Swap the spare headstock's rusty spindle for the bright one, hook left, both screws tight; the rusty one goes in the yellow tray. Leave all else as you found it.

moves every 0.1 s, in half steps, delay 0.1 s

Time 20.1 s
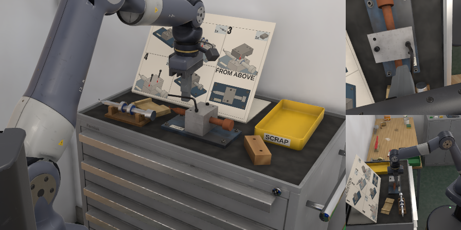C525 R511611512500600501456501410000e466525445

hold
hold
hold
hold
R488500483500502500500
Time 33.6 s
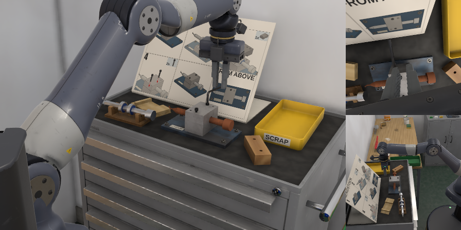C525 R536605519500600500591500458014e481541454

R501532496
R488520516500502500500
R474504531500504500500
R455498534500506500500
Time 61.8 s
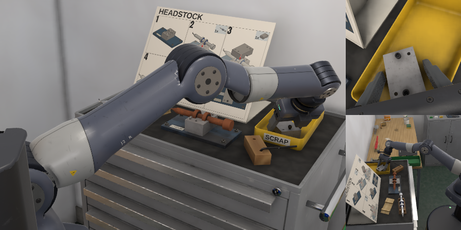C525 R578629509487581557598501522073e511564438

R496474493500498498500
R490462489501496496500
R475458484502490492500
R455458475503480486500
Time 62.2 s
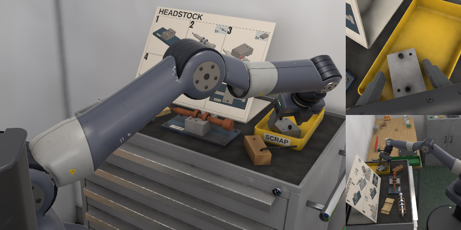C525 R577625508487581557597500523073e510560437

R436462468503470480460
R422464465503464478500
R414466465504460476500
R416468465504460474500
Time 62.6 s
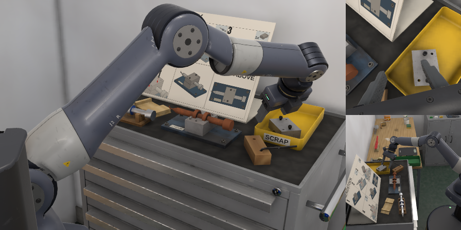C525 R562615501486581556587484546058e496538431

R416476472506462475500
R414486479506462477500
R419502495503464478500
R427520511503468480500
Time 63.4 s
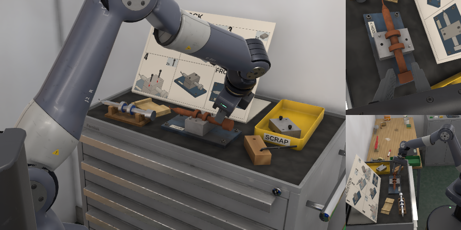C525 R533616499484582555550459576033e480524428

hold
hold
R494508507
R490520514
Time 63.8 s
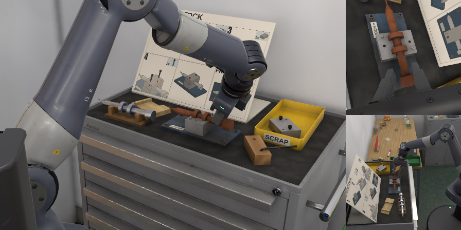C525 R532616499484582555550459577033e480524428

R489526518
R494524517
R495520513
R496514509
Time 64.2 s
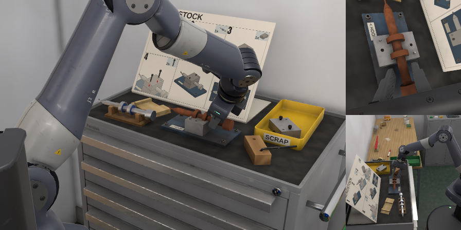C525 R530622503483582554550459577033e481527431

R497506503
hold
hold
R498498500500500500467
hold
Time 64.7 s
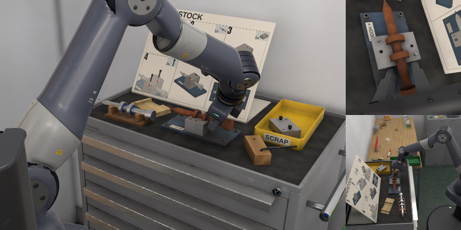C525 R530623504483582554550459577033e482527432

hold
hold
R499500498
hold
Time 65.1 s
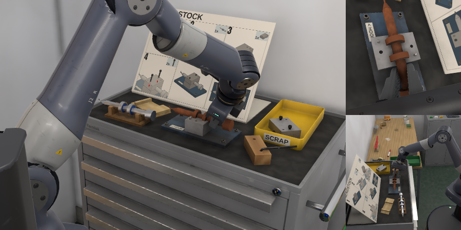C525 R530623504484582555550459576017e482527432

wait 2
R499498498500500500500
R499494498
R499484498
R499472498
R503462495502504500500
R511456488501510502500
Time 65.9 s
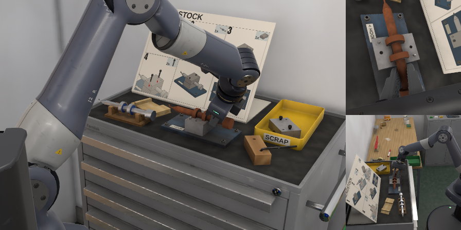C525 R530621504484583554550460577017e481526431

R529460472501524506500
R543466459500536508500
R556472448500546510500
R564474441500554510500
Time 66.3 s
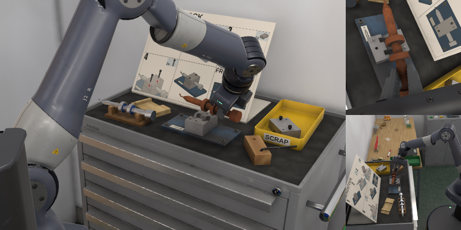C525 R537613497492582556567462564017e478522425

R566478438500556510500
R566478442500556510500
R564484464499556512500
R562494488499556512500
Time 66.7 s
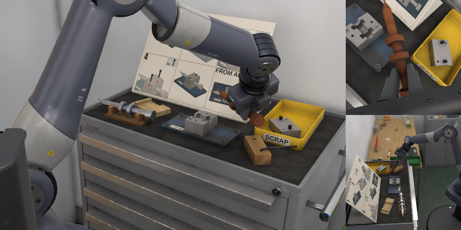C525 R552609485510583554590469531017e478521420

R558508522500554510500
R556514551500554510500
R556520567500554510500
R553522568502552511500
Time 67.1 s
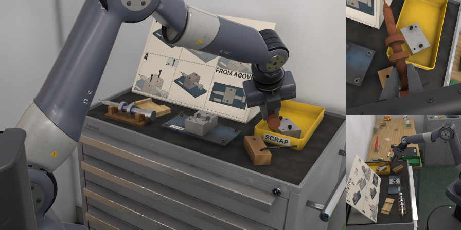C525 R565612490524586545597478491017e484527428

R553520570502552509500
R548518565500548508500
R533512549501536506500
R521508532501524502500
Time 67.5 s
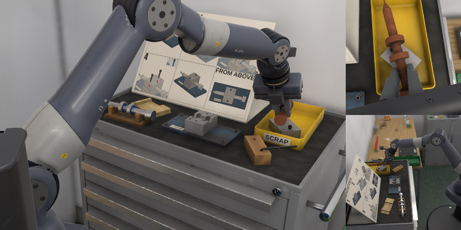C525 R577617504533589532588483456017e492539440

R509500514502512500500
hold
hold
hold
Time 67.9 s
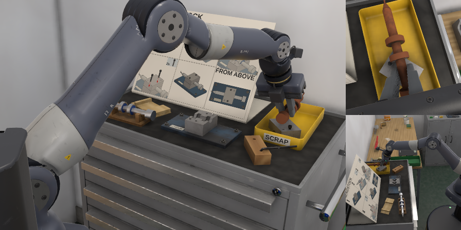C525 R579618507534589529585484449017e493541442

hold
hold
R498494500
R498494500502500499500
R496494499
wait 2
R498508500
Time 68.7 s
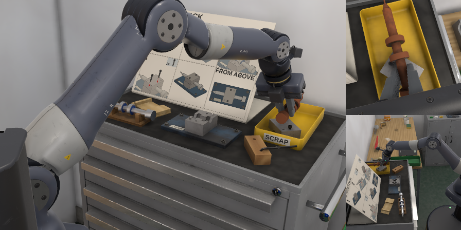C525 R579618507534589530585484449017e492540441

R498522500
R499534498
R499536498
R499530498500500498500
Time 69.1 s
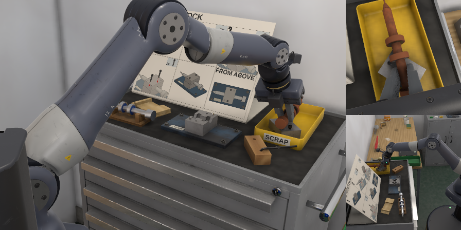C525 R579623507535589530585484449017e494542442

R497536497
R497540497
R497542497
R499540498
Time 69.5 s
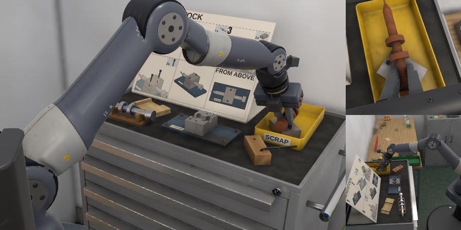C525 R579624507537587532584483449017e493542442

hold
hold
R499530498
R499520498
R497502497
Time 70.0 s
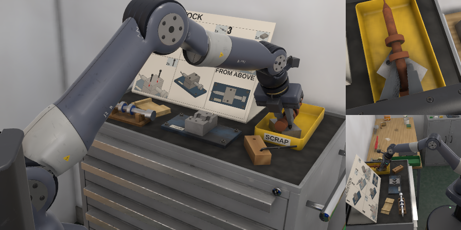C525 R579624507537587532584483449017e493542442

R497482495
R494462490498496501500
R490448481500488500500
R480456456502478500500
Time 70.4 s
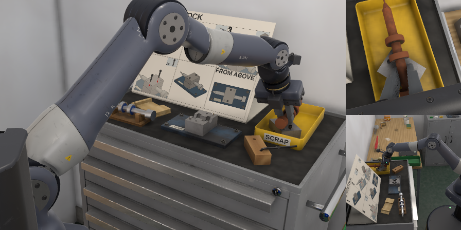C525 R579621506535589530585484450017e493541441

R473466434500466500500
R464476421500456502500
R453482421498450501500
R438488432498444501500
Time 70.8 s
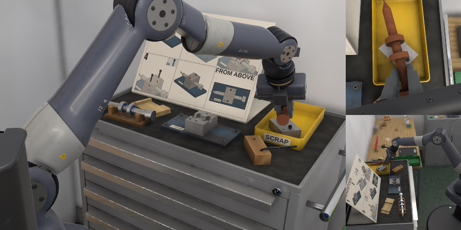C525 R573614495524589537595486472017e489532432

R425492445497438503500
R416496455499436504500
R412500462499434504500
R409502468497434505500
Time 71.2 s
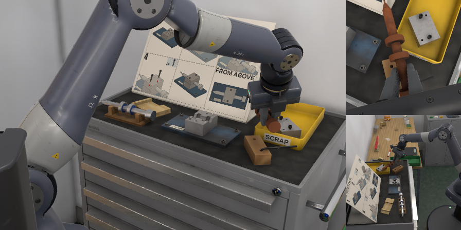C525 R556613481500590543597489523017e484525423

R411506476497436505500
R413514493499442504500
R415522512499450504500
R418526523499454504500
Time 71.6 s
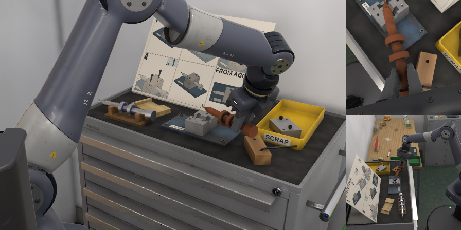C525 R539614478481591538579492561017e482523422

R426526527499460504500
R441522521499470504500
R462512513501482502500
R480504505501490502500
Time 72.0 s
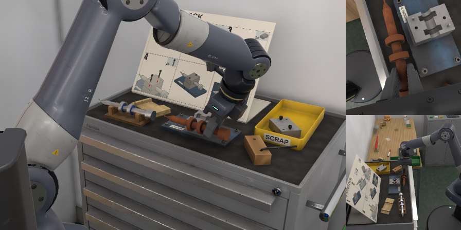C525 R524620483469590529558494581017e480524427

hold
hold
hold
R499508498501500504500
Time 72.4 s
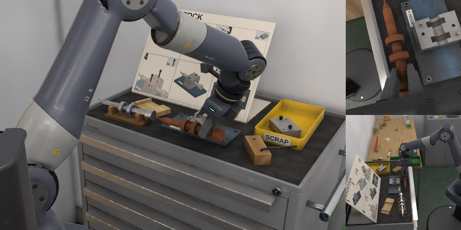C525 R521621484467590528554494584017e479524428

R499518498503500505500
R499526498503500505500
R499532498
R500526498
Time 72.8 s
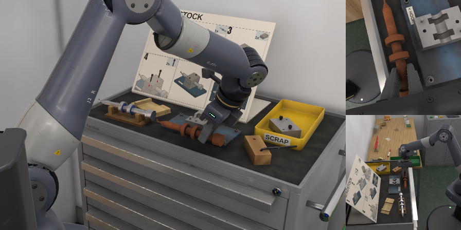C525 R521626484464589529554495584017e483527430

R499516498
R498510500
R498506500
hold
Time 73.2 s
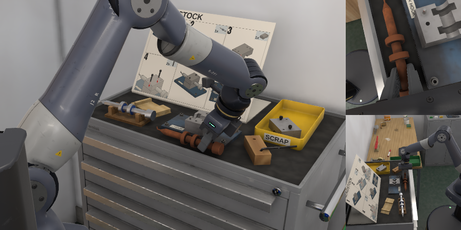C525 R521630484464589529554495584017e484528430

hold
R498502500500500500510
R498502500500500500509
hold
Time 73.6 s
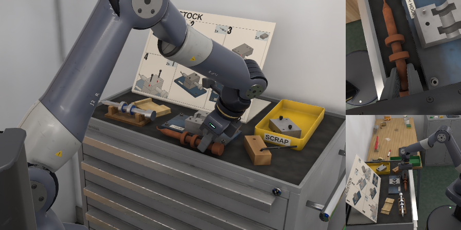C525 R521631484464588529555495584023e484528430

hold
R500496498
R501492496
R506482493
